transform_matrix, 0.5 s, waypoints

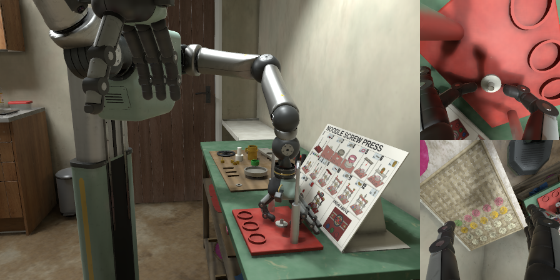R 377 -546 439, 0 0 -100, 0 100 0, 126, tips 0 -75 145, 23 74 147, 0 74 147, -23 74 147. L 520 -19 22, 0 1 -100, -99 14 0, 42, tips 0 31 128, 23 -101 131, 0 -29 131, -23 -98 133. Base. Camera 600 -892 469, -32 92 -22, 94 33 -1
right matrix: -1.000 0.000 -0.004 0.377 0.000 1.000 0.002 -0.546 0.004 0.002 -1.000 0.439; gripper: 0.126; thumb: 0.000 -0.075 0.145; index: 0.023 0.074 0.147; middle: 0.000 0.074 0.147; ring: -0.023 0.074 0.147
left matrix: -0.141 -0.990 0.003 0.520 -0.990 0.141 0.006 -0.019 -0.006 -0.002 -1.000 0.022; gripper: 0.042; thumb: 0.000 0.031 0.128; index: 0.023 -0.101 0.131; middle: 0.000 -0.029 0.131; ring: -0.023 -0.098 0.133
base: 0.000 0.000 0.000

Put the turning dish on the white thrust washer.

right matrix: -1.000 0.000 -0.002 0.376 0.000 1.000 0.001 -0.546 0.002 0.001 -1.000 0.440
left matrix: -0.140 -0.990 -0.002 0.511 -0.990 0.140 0.009 -0.008 -0.008 0.003 -1.000 0.151; thumb: 0.000 0.031 0.129; index: 0.023 -0.103 0.129; middle: 0.000 -0.029 0.130; ring: -0.023 -0.102 0.129
